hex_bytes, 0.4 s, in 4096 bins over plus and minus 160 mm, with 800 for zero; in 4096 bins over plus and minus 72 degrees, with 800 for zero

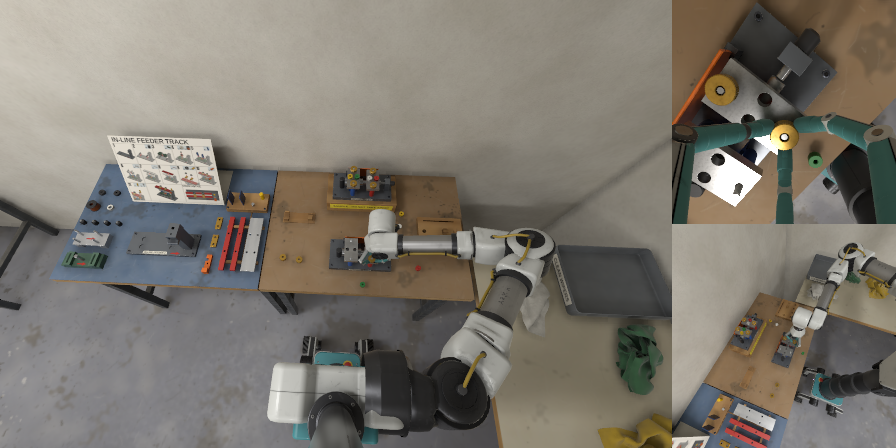R 132 1079 402, 0 100 0, 10 0 -100, 21, tips 0 -17 198, 16 8 199, -14 9 199. Base. Camera 1172, 0 89 45, 100 0 0

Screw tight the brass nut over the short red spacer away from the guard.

7F87FD8027FC801D4FF7180081D7F47E17F57ED81E7E47E8800800800
